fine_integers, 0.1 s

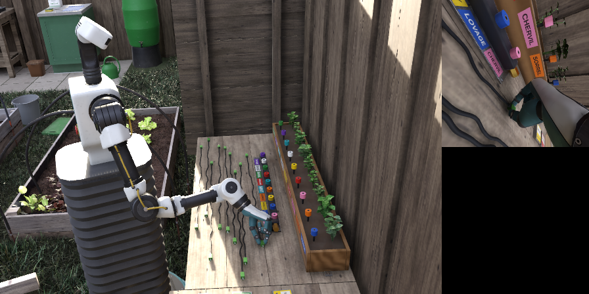R 436 -501 16, -16 -50 -85, 95 -31 0, 0, tips 14 35 124, 16 57 125, 6 44 67, -10 41 58, -21 40 53. Base. Camera -81 -1641 1066, 28 84 -47, 94 -35 -6
43633,-50120,1590,22238,16050,-6319,3,1373,3535,12390,1645,5670,12546,629,4407,6662,-964,4066,5836,-2114,3991,5296,0,0,0

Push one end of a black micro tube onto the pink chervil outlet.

43587,-50105,3120,22236,16050,-6318,0,1931,6267,11259,2168,2971,11164,628,4408,6435,-977,4104,5783,-2105,4073,5156,-1,-1,1
